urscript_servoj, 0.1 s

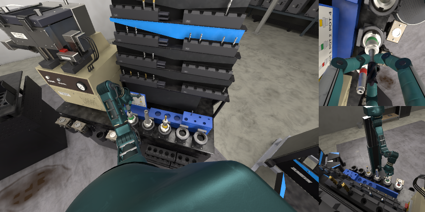R joints 8 39 91 -34 -103 -138, 570 -126 244, 0 0 -100, -42 91 0, 10, tips 0 -12 152, 12 7 152, -12 7 152. Torso joints 845. Base. Head -35 52. Camera 92 -43 835, 50 -35 -79, -57 -82 0
servoj([0.1327, 0.6734, 1.5839, -0.5895, -1.7944, -2.4080])
rq_move(238)
set_thumb([0.000, -0.012, 0.152])
set_index([0.012, 0.007, 0.152])
set_middle([-0.012, 0.007, 0.152])
set_torso([0.845])
set_base([0.000, 0.000, 0.0000])
set_head([-0.6118, 0.9100])

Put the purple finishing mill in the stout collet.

servoj([0.1329, 0.6749, 1.5862, -0.5898, -1.7961, -2.4095])
rq_move(255)
set_thumb([0.000, -0.001, 0.146])
set_index([-0.006, -0.003, 0.142])
set_middle([0.004, -0.002, 0.142])
set_head([-0.6091, 0.9100])
